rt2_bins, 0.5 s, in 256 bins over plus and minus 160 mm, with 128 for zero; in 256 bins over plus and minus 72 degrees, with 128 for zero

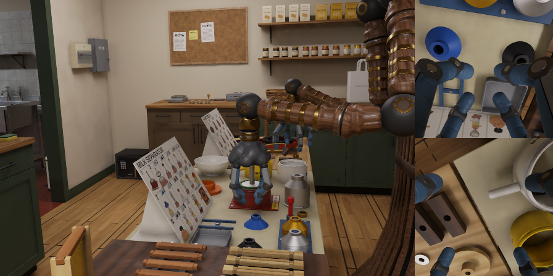R 399 -349 921, -1 0 -100, 93 36 -1, 148, tips 0 -84 179, 84 0 179, 0 84 179, -83 0 179. L 522 420 917, 0 0 -100, -81 59 0, 46, tips 0 33 179, 32 0 179, 0 -33 179, -33 0 179. Base. Camera 382 1612 1337, 22 -96 -19, -98 -22 -3

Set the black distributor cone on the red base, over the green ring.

0 128 128 128 128 128 128 61 128 128 128 128 128 128 128 128 128 128 128 128 122 187 96 128 128 139 195 128 128 128 128 128 128 128 128 128 128 128 128 128 128 128
